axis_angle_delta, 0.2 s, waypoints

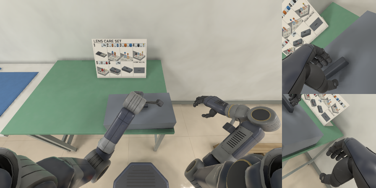R 401 -313 990, 22 13 -97, 84 48 25, 48, tips 15 15 124, 21 78 126, 4 79 126, -13 79 122, -27 81 109. L 456 7 954, 4 2 -100, -100 5 -4, 45, tips 14 -15 124, 21 -75 125, 4 -75 126, -13 -75 122, -27 -77 110. Base. Head 0 52. Camera 108 -1 1498, 62 0 -78, 0 -100 0

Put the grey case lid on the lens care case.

right position: 0.0 0.0 0.0; rotation: -0.44 0.48 -0.76 0.6; gripper: 6.1; thumb: 0.0 -0.7 0.0; index: 0.0 0.7 0.0; middle: 0.0 0.6 0.0; ring: 0.0 0.6 0.0; little: 0.0 0.6 0.0
left position: -0.1 0.8 4.3; rotation: 0.48 -0.62 0.61 0.9; gripper: 5.3; thumb: 0.1 0.2 0.0; index: 0.0 -0.6 0.0; middle: 0.0 -0.6 0.0; ring: 0.0 -0.6 0.0; little: 0.0 -0.6 0.0
base: 0.0 0.0 0.0
head: 0.1 -0.1
